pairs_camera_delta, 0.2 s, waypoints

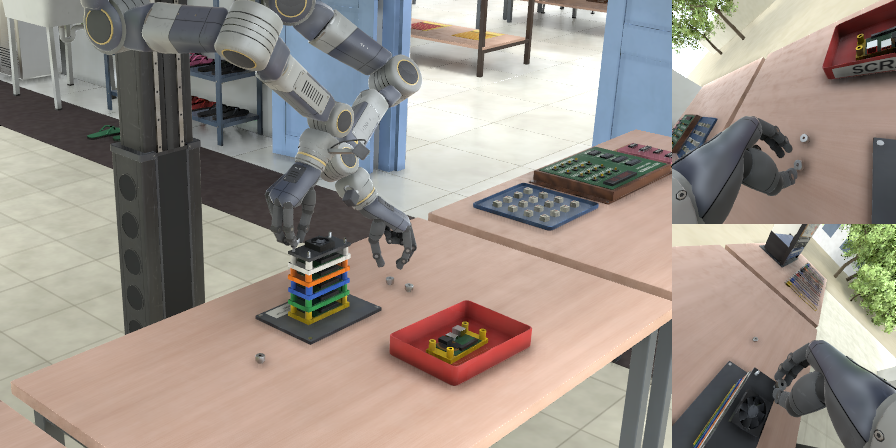R -76 27 1879, -1 93 36, -66 26 -70, 9, tips 15 34 124, 23 58 125, 6 58 125, -10 43 56, -22 42 51. L 113 77 2078, -1 93 37, -100 -1 0, 24, tips 15 -28 125, 24 -66 125, 7 -66 125, -10 -40 66, -21 -39 60. Base. Camera 1686, 1 -93 -37

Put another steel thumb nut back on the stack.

R: position x=+1 y=+1 z=-1 rotation rx=+0.1 ry=+0.0 rz=+0.0 grip=-9 thumb thumb_x=+1 thumb_y=+10 thumb_z=-3 index index_x=-1 index_y=-6 index_z=-2 middle middle_x=+0 middle_y=-5 middle_z=-2 ring ring_x=+0 ring_y=-1 ring_z=+0 little little_x=+1 little_y=+0 little_z=+0 | L: position x=+0 y=+11 z=+4 grip=-1 thumb thumb_x=+0 thumb_y=-1 thumb_z=+0 index index_x=+0 index_y=+0 index_z=+0 middle middle_x=+0 middle_y=+0 middle_z=+0 ring ring_x=+0 ring_y=+0 ring_z=+0 little little_x=+0 little_y=+0 little_z=+0 | base forward=+0 left=+0 turn_left=+0.0
